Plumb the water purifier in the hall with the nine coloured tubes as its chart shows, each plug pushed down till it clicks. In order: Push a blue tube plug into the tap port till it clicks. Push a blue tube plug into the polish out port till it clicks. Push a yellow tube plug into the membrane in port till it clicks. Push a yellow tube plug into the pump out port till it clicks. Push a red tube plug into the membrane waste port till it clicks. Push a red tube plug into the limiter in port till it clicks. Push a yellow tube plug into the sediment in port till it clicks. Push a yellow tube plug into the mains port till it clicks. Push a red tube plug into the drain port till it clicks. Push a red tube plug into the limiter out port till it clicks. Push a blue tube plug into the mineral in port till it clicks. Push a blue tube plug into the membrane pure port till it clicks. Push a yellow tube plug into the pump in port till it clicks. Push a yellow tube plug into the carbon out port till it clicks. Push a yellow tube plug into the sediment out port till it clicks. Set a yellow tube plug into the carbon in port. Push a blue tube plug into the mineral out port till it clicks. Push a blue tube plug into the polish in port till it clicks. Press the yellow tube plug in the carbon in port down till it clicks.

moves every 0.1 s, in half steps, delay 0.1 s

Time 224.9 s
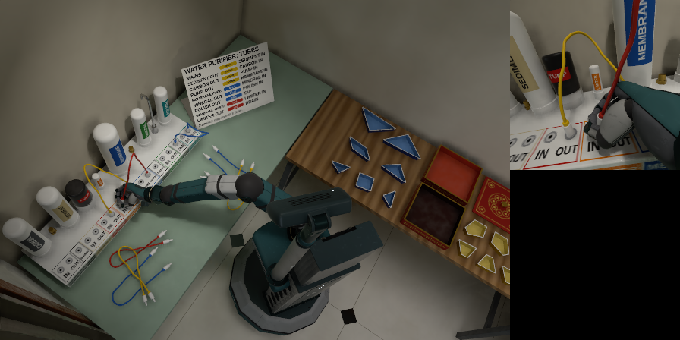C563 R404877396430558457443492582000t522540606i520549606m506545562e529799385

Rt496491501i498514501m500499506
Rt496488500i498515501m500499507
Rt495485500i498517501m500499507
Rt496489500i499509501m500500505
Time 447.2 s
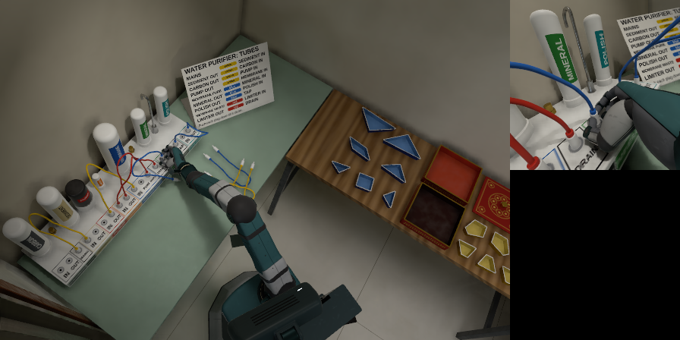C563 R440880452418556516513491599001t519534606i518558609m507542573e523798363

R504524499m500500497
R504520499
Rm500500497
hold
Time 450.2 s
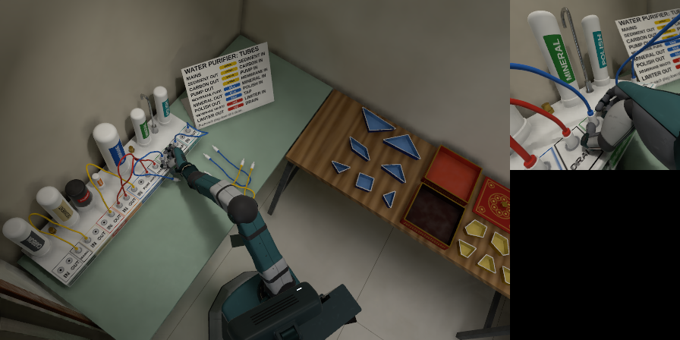C563 R443879451419556516514491599016t517525607i517569608m506544573e524796363

R523482493500502500500m500500501
R526476495500504500500
R535472490
R548468484500504500500
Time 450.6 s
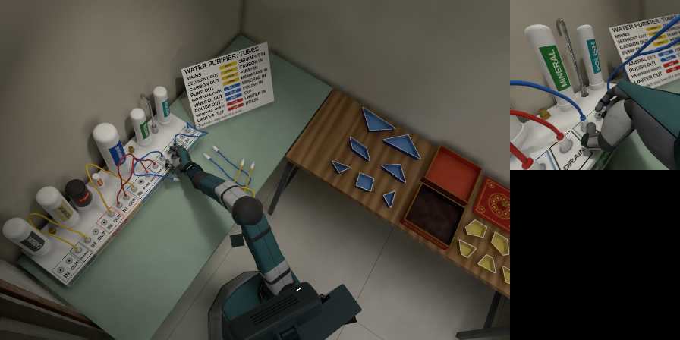C563 R448875450419556518516491598016t517525607i517568608m506544574e527792360

R565468471500506500500
R581472456500508500500
R575476449499504498500
R553478454502500491500
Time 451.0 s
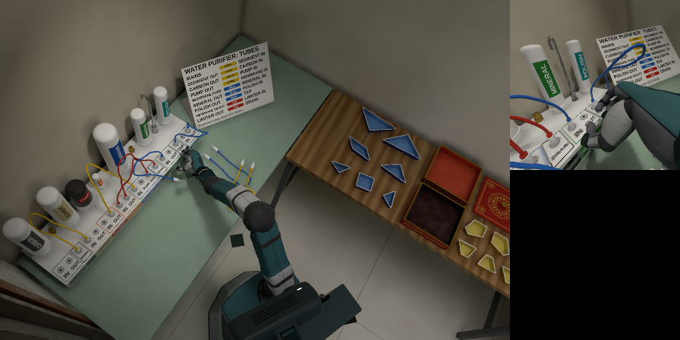C563 R465868442420556522520491597016t517525607i517568608m506544574e538781350

R524480466504492478500
R501484481507484467500
R490486493509478458500
R489488497508474454500
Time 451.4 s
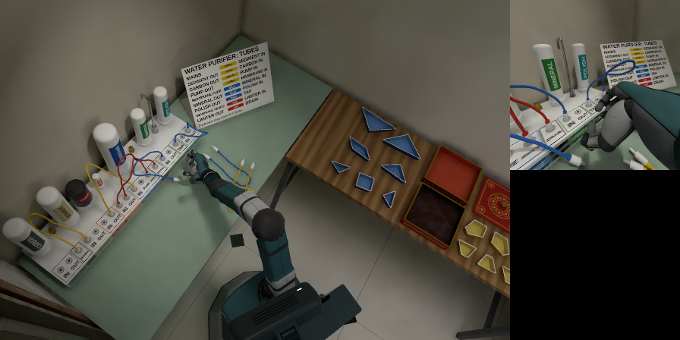C563 R468865437430569518510485598016t517525607i517568608m506544574e541778345

R489488497509472452500
R489490497510470454500
R489492497508468456500
R488494495508466456500
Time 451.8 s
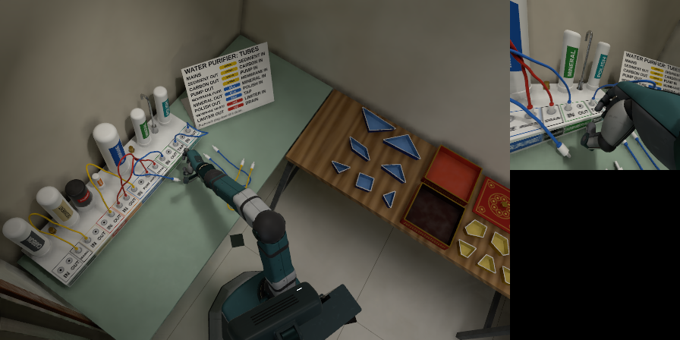C563 R466864436454588511483479596016t517525607i517568608m506544574e542777343

R488496495509466458500
R488496495507464459500
R488496495507464460500
R488498493506464463500
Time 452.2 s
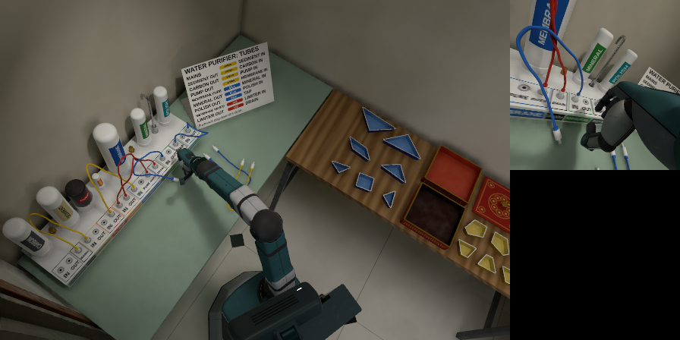C563 R465863435481598508453484587016t517525607i517568608m506544574e540778344

R488500493507462465500
R488500493507462465500
R490500493505460465500
R489500491503460466500
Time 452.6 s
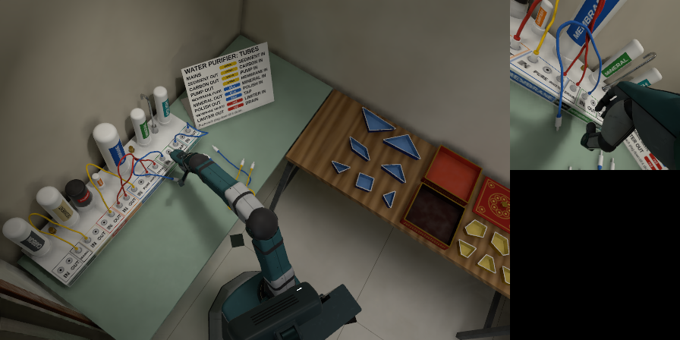C563 R464863434505599510428496569016t517525607i517568608m506544574e537780346

R489500491503458468500
R489502491504458470500
R490500493504458472500
R491500492502456472500
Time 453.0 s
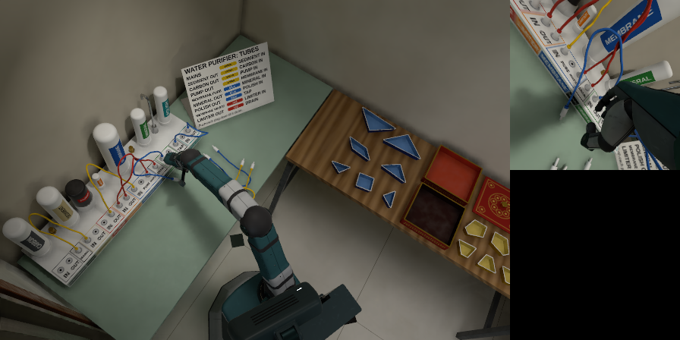C563 R462863432524596517411514544016t517525607i517568608m506544574e533782349

R493500491502456470500
R493502490501454473500
R493502490501454475500
R493502491499454475500
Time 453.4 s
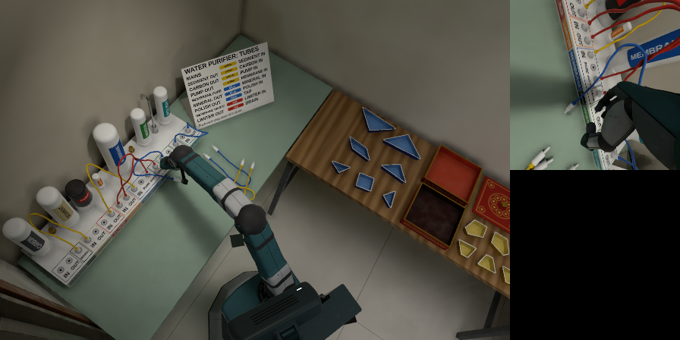C563 R461863431535589529406533513016t517525607i517568608m506544574e529785351

R493500491499454475500
R495502491498454478500
R497500490498454478500
R498502492496452478500
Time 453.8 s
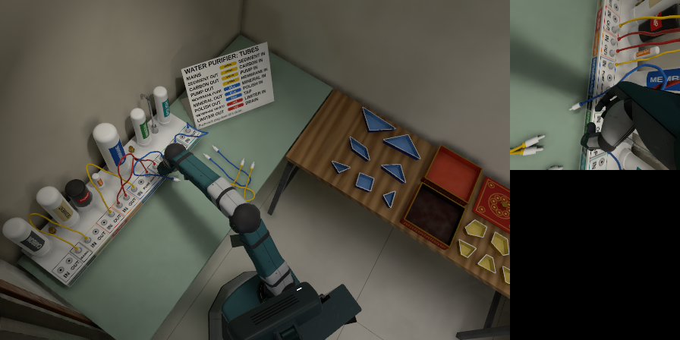C563 R460863429538583541415549481016t517525607i517568608m506544574e525789353

R496502493496452478500
R495502491494452481500
R495502491494452481500
R498506492493452481500
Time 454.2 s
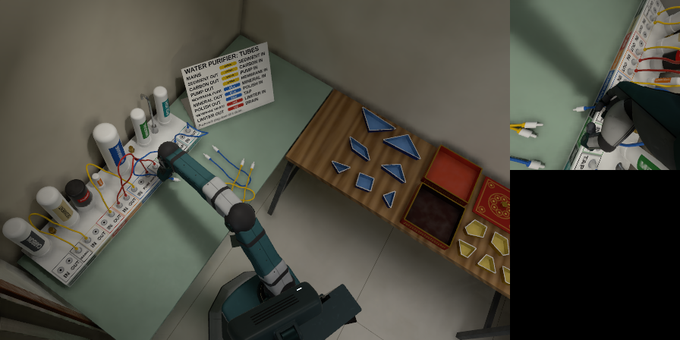C563 R459863428533579552435559452016t517525607i517568608m506544574e521792355

R498512494491452484500
R496518495491452484500
R496524495490452486500
R496530495488450487500
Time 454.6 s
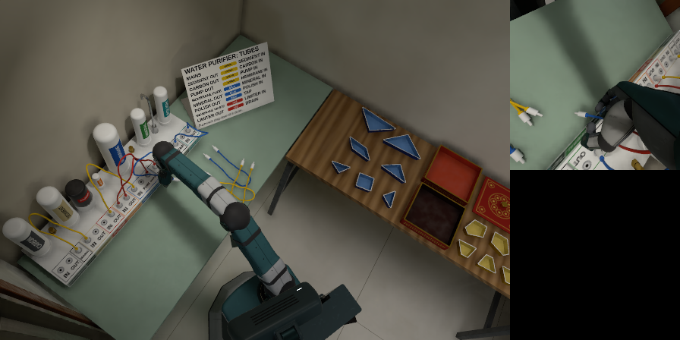C563 R458866427523579557464561429016t517525607i517568608m506544574e517796357

R496534495488450487500
R496538495486452487500
R496542495485452490500
R495544495485452490500
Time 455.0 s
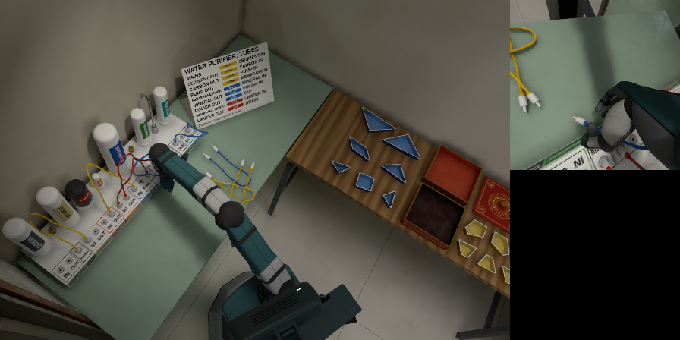C563 R457874425510583555498555417016t517525607i517568608m506544574e513802360

R495534497488464493500
R498518499493482498500
hold
R502500499500500500500
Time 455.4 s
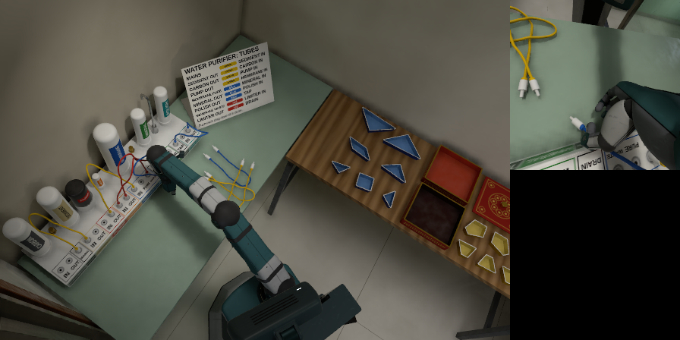C563 R456880425501587550519549415016t517525607i517568608m506544574e510807362

R500500500
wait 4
R502506506500502500500
R503512512
R506516513499502498500
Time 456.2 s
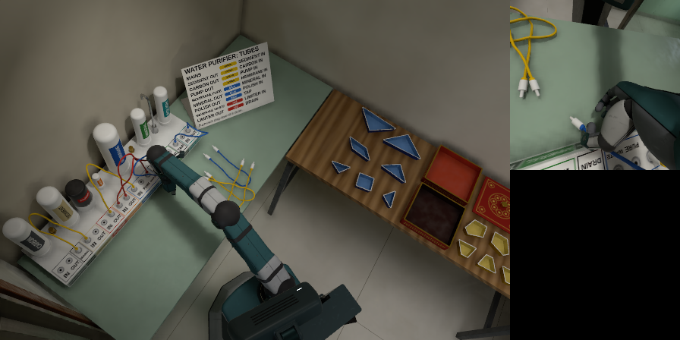C563 R456880425502587550518549415016t517525607i517568608m506544574e510808363

R505516511499504498500
R503514512
R503514512500502500500
R503516510
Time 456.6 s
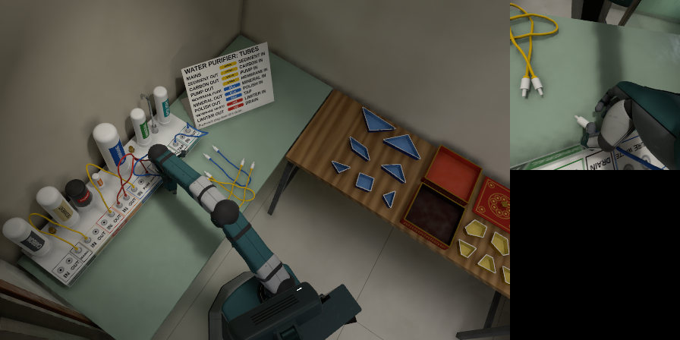C563 R457883428503587549517548414016t517525607i517568608m506544574e510811365

R501514510500502500500
R500514508
R502516506
R500514506
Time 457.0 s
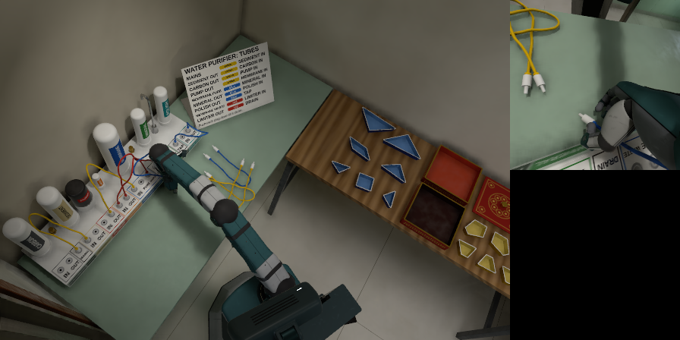C563 R457887430504587549516548414016t517525607i517568608m506544574e509813366

R499514504500502500500
R497514505
R495514505
R495514505
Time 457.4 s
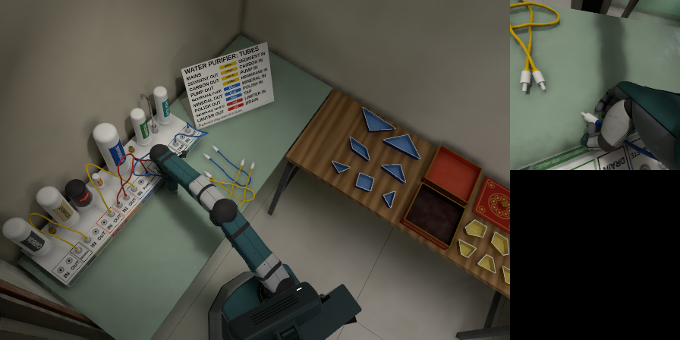C563 R457890431505587549515548414016t517525607i517568608m506544574e509816367

R495514504
hold
R498504501i500501500
hold
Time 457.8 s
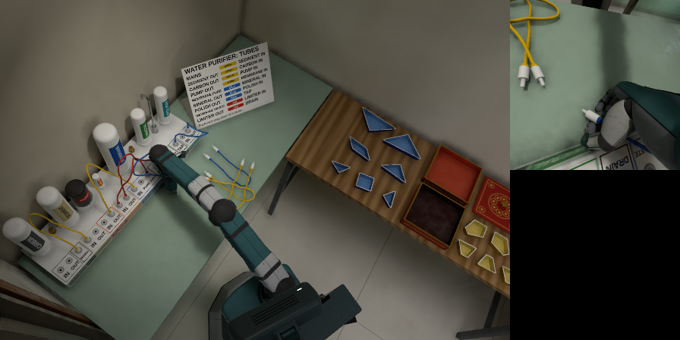C563 R456892432505587549515548414015t517525607i517568607m506544574e508818368

R498504501
Rt500505500i500496501
Rt501505500
Ri501496501
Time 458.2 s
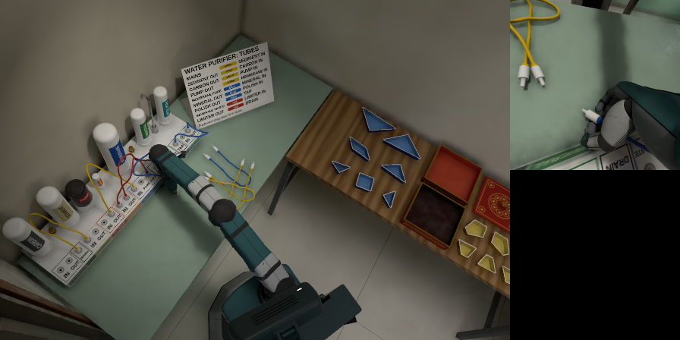C563 R456892432505587549515548413015t517526607i517567607m506544574e508819368

Ri501495500
Rt500502500i501495500
Ri500495500
Rt500502500i500495500
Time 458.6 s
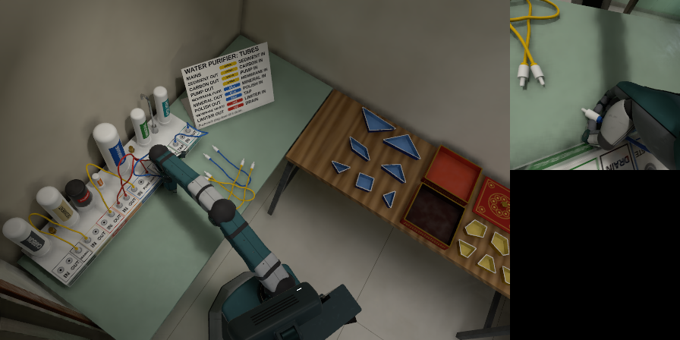C563 R456893432505587549515548414006t518531607i518560608m506544574e508819368

Rt500503498i500496498
Rt501509495i502491494m500500497
Rt502516491i503485490
Rt502517491i503484490m500500497
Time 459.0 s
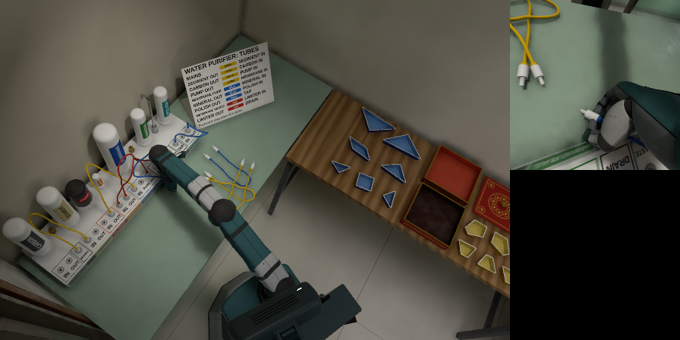C563 R456893432505587549515548414004t518532606i518558608m506544574e508819368

Rm500500497
Ri502484490m500500497
Rt502516493m500500497
Rm500500497
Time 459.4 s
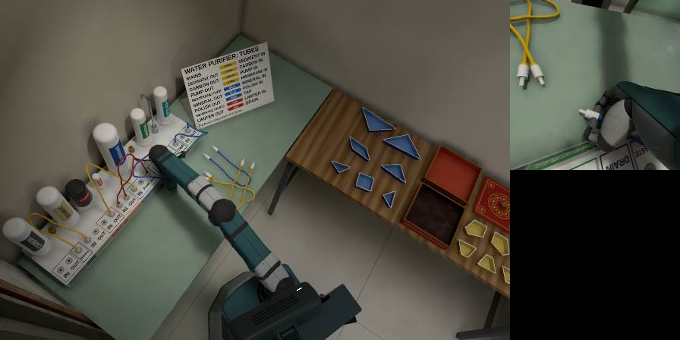C563 R456892432505587549515548414002t518534605i520558608m506545571e508819368

hold
Rt502516492i503483489m500500497
hold
Rm500500497
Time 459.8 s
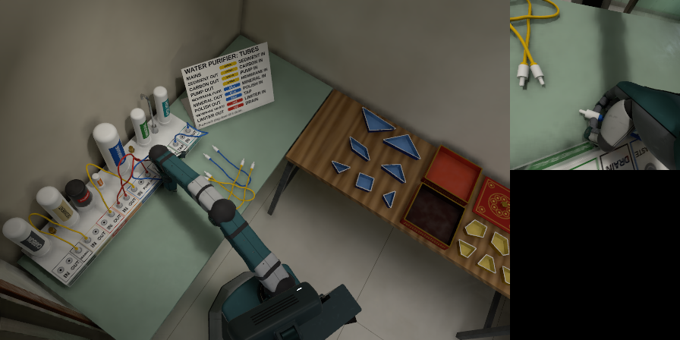C563 R456893432505587549515548414002t518535605i519558608m506545568e508819368

hold
Rm500500497
hold
R500494500
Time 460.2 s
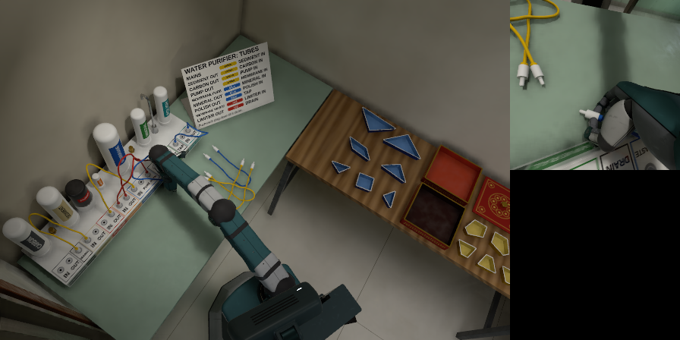C563 R456893432505587549515548414002t518535605i518558608m506545565e508819368

R500486500
R499470498
R501460496503504503500
R502462491510510507500
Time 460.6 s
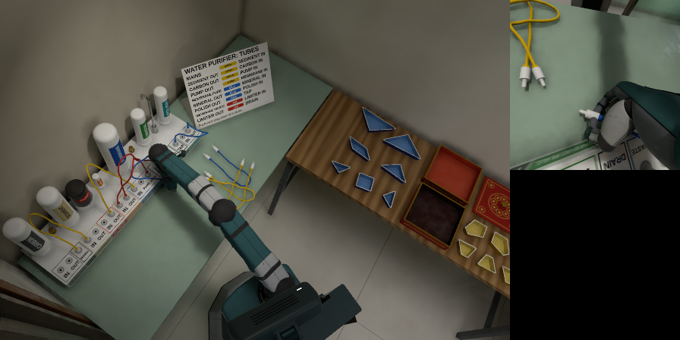C563 R456889432505587549515548414002t518535605i518558608m506545563e508818368

R502472485516516512500
R501480481520522517500
R502484479521526521500
R502484477521526523500
